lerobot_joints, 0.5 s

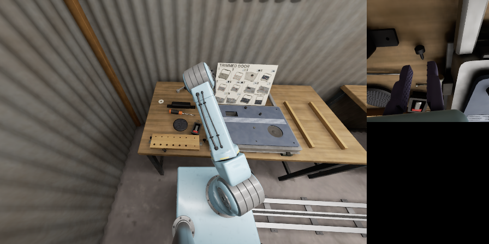R joints -24 59 -34 87 26 54 135, 644 40 64, 0 0 -100, 9 -100 0, 23. Torso joints 564. Base. Head 0 55. Camera 12 185 741, 57 0 -82, 0 -100 0
{"j1.pos": -23.9, "j2.pos": 59.0, "j3.pos": -33.5, "j4.pos": 86.9, "j5.pos": 25.9, "j6.pos": 54.4, "j7.pos": 135.0, "grip.pos": 32, "t1.pos": 564.0, "forward.pos": 0.0, "left.pos": 0.0, "turn_left.pos": 0.0, "pan.pos": 0.0, "tilt.pos": 55.0}

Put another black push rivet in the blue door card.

{"j1.pos": -18.3, "j2.pos": 68.7, "j3.pos": -29.4, "j4.pos": 66.9, "j5.pos": 5.1, "j6.pos": 81.8, "j7.pos": 137.9, "grip.pos": 32, "t1.pos": 563.9, "forward.pos": 0.0, "left.pos": 0.0, "turn_left.pos": 0.0, "pan.pos": 0.0, "tilt.pos": 55.0}
